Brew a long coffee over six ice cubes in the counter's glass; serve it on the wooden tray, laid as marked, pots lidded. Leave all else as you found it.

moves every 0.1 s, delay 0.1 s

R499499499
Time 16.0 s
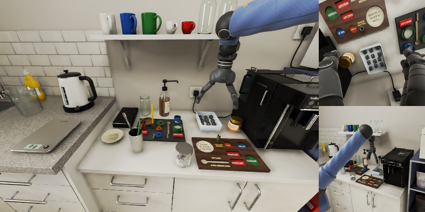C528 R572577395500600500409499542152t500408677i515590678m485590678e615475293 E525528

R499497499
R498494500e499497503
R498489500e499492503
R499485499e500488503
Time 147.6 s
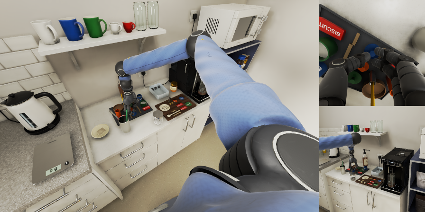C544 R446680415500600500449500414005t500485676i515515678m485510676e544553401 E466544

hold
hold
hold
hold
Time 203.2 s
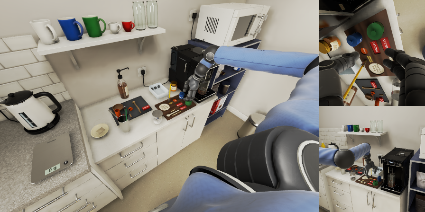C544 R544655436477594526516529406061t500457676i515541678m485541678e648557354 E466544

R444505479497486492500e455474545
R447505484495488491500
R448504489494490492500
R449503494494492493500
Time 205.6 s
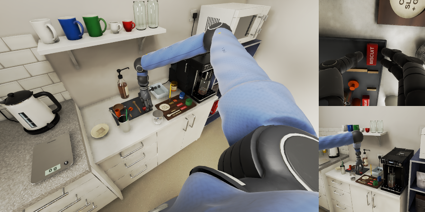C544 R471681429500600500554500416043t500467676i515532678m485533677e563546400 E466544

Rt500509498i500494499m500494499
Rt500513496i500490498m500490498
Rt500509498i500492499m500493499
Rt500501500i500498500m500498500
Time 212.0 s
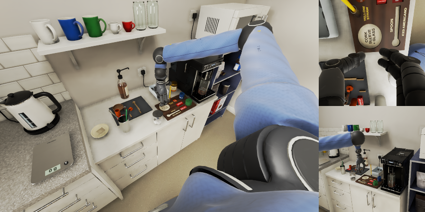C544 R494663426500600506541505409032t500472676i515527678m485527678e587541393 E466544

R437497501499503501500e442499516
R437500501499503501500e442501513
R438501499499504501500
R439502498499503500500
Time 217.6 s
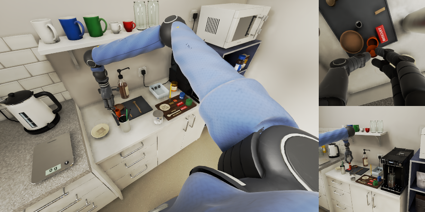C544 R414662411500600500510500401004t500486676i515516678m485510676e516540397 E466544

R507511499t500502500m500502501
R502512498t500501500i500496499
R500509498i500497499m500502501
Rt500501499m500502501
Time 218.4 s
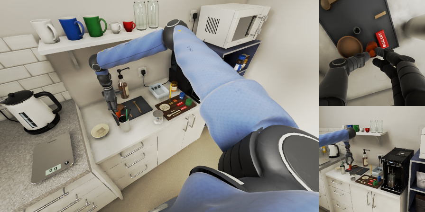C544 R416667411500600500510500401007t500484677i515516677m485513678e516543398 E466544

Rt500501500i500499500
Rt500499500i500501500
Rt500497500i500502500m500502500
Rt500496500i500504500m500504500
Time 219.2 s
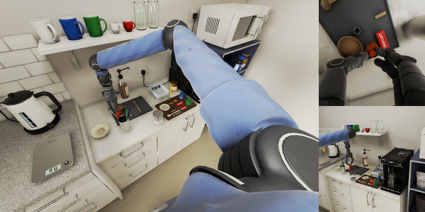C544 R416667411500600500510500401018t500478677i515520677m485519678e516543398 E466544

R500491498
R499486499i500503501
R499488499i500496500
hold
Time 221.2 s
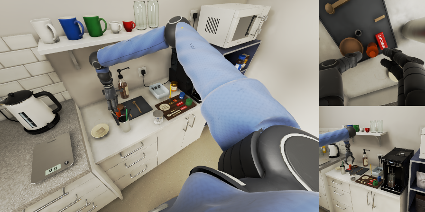C544 R418667411500600500510500401048t500464677i515535679m485534678e518543398 E466544

R500517498
R500508498
hold
hold
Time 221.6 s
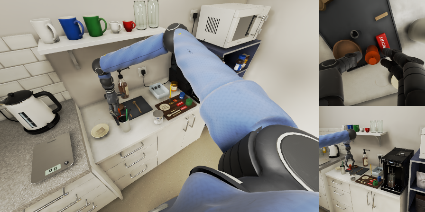C544 R418674411500600500510500401048t500464677i515535679m485534678e517546398 E466544

Rt500505500i500495500m500496500
R500499499t500512500i500487500m500488500
Rt500512500i500487500m500488500
Rt500503499i500497499m500497499
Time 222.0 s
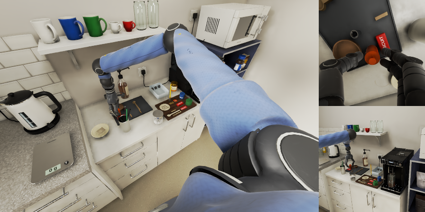C544 R418674411500600500510500401034t500471677i515528679m485528678e517546398 E466544

Rt500506498i500496498m500496499
Rt500511496i500493497m500493498
Rt500513496i500490497m500491497
Rt500511496
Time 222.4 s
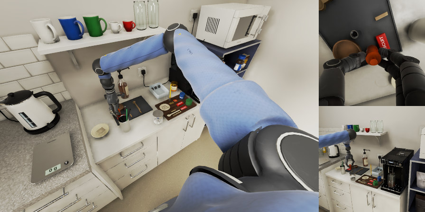C544 R418674411500600500510500401026t500476676i515525678m485524678e517546398 E466544

Rt500507498i500492498m500493498
Rm500494499
hold
R500496499
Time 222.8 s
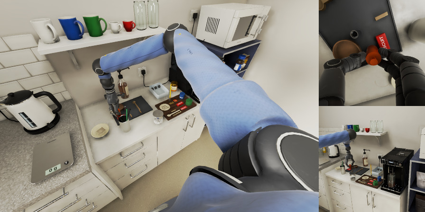C544 R418674411500600500510500401026t500476676i515524678m485523678e517546398 E466544

R500485499
R501472499
R503458500500501500500e508478499
R507448503500502500500t500509497m500493498e511471498
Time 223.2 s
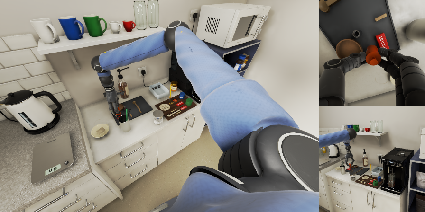C544 R419666411500600500510500401026t500475676i515524678m485523678e520540398 E466544

R516444507500502500500t500510497i500491498
R526446509500502500500t500512496i500490497m500491497
R537454509499503499500
R545464507499503499500t500513496i500489497m500490497
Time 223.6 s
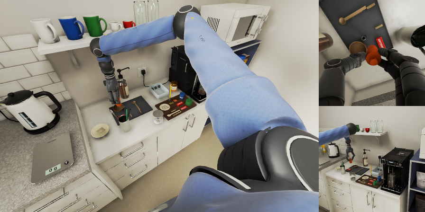C544 R427643415499600501507501400025t500476676i515524678m485523678e533528398 E466544

R554475501500503499500e553489499
R561483493500503499500e559492497
R563489485499503500500e561498495
R562494480499503500500e561503493
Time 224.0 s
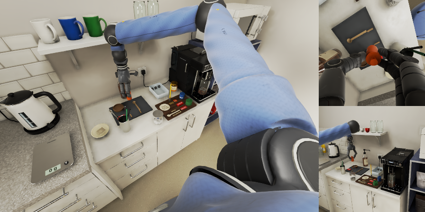C544 R451634414499600501502501400025t500476676i515524678m485523678e559524396 E466544

R562498477500503499500
R562501477500502499500
R562503479499502499500
R563504484499503499500e560512482
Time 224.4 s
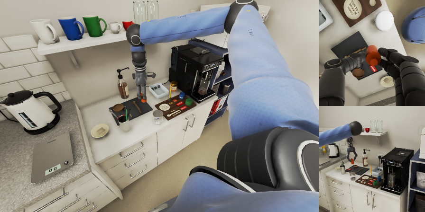C544 R478633406499600501498501400025t500476676i515524678m485523678e587528392 E466544

R562505494499503499500
R559506505499502499500
R554508519499502499500
R547508532500502499500e533512484
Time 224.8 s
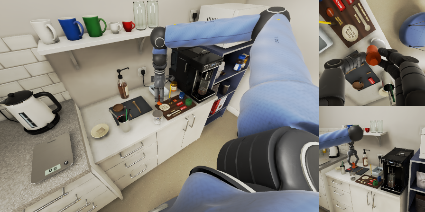C544 R504636406499600500495500400025t500476676i515524678m485523678e610535383 E466544

R541508543500502499500
R535509550e512507494
R530513555500502499500e502499499
R525516557e493497504
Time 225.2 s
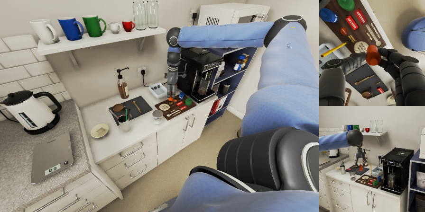C544 R521641425499600499492499400025t500476676i515524678m485523678e616536380 E466544

R521522555502501499500e487501508
R517528549502501499500
R512534539
R507537527502501500500
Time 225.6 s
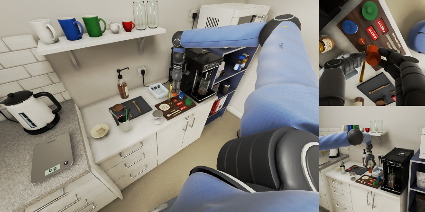C544 R530652448500600498490498401025t500476676i515524678m485523678e609538383 E466544

R504533515
R501526506
R499513500
hold
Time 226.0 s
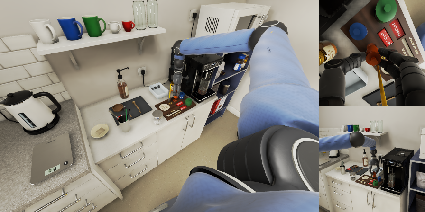C544 R532666454500600499489499401025t500476676i515524678m485523678e607543385 E466544

R499498499
Rt500508497i500493498m500493498
hold
hold
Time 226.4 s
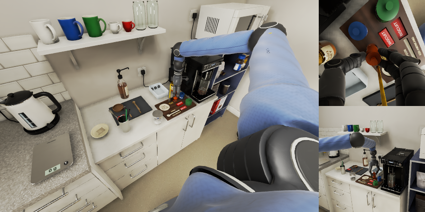C544 R532667454500600500489500401025t500476676i515524678m485523678e607543385 E466544

R499507498
R498515498
R499517499
R499513499
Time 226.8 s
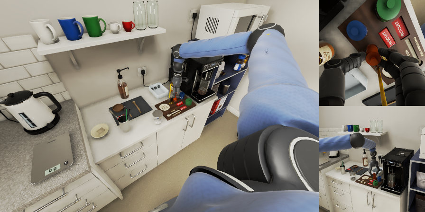C544 R531671454500600500489500401026t500475676i515524678m485523678e605545386 E466544

R500506498
hold
Rt500510497i500492498
Rt500509497i500493498
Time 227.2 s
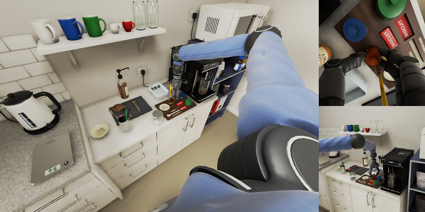C544 R531674454500600500489500401026t500475676i515524678m485523677e605546386 E466544

Rt500507498i500495499m500495499
Rt500502500i500498500m500498500
Rt500499500i500501500m500501500
Rt500498500i500502500m500502500
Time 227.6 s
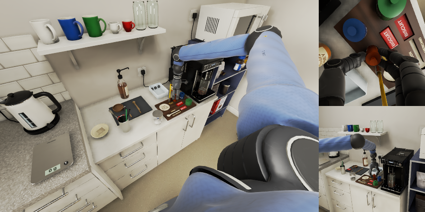C544 R531674454500600500489500401027t500474677i515524678m485523678e605546386 E466544

Rt500497500i500504500m500504500
Rt500496500i500505500m500505500
Rt500493500i500506500m500507500
Rt500495500i500505500
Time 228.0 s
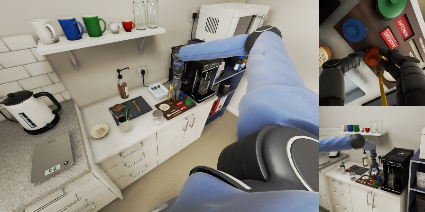C544 R531674454500600500489500401035t500470677i515528678m485528678e605546386 E466544

hold
Rm500502500
R500496499
R500486499
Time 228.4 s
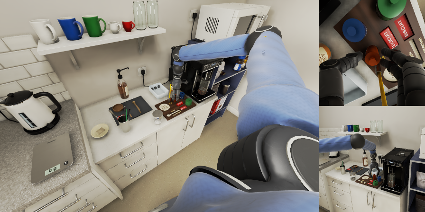C544 R531674454500600500489500401043t500466677i515532678m485532678e605546386 E466544

R499474498
R499468495501502500500
R497468490501504501500
R494475476502507502500
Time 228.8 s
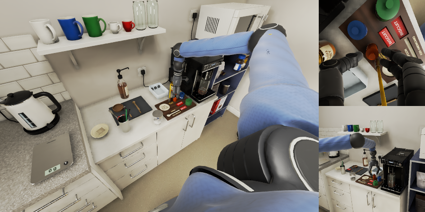C544 R531664453499600501487501401044t500466677i515532678m485532678e610543384 E466544

R489482462502510502500
R480488452502513503500e519502489
R471493451502516504500e510502494
R461497459502517503500e496501503
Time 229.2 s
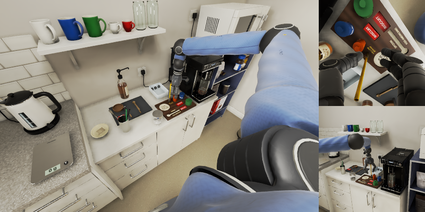C544 R524657437496600505471504404044t500466677i515532678m485532678e618543379 E466544

R453500471500516503500e478498513
R444502486499516502500e460495522
R439504497499516502500e449497526
R438505505498516501500e444498526
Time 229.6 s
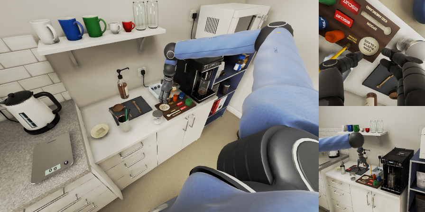C544 R503658428494600508448504415044t500466677i515532678m485533678e602541388 E466544

R438505510498515501500e437500525
R438506513498514500500e436501522
R439508514497513499500e434504519
R439510514497513499500e432509516
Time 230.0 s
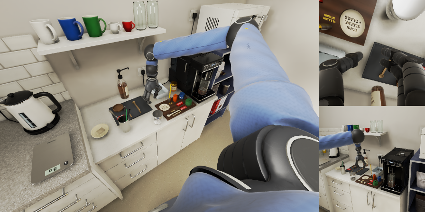C544 R477661432496600505430501429044t500466677i515532678m485533678e573541397 E466544

R440512514498512499500e432511512
R447515512498510499500
R457519509499508498500
R473519505500505499500
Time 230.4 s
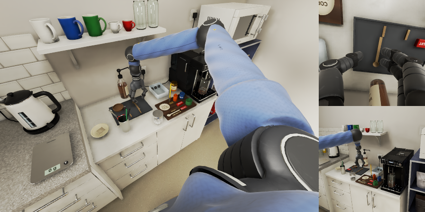C544 R453667438499600500419499442044t500466677i515532678m485533678e546545401 E466544

R488517501500503500500
R498510500
hold
R500498499
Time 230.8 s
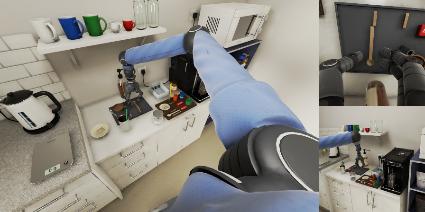C544 R448674439500600500416500445044t500466677i515532678m485533678e541549401 E466544

hold
R500499498t500505500i500495500m500496500
R502502497i500490500m500490500
R504505495t500505500i500495500m500490500
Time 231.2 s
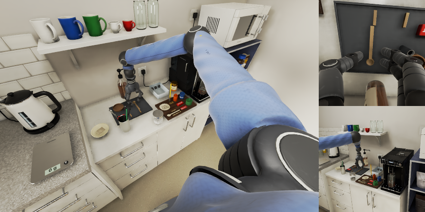C544 R448674439500600500417500445039t500468677i515530678m485531678e542549401 E466544

R504508495t500505500i500495500m500495500
R502510497t500505500i500496500m500497500
R500511498t500502499i500497499
R499509498t500506498i500494498m500494499
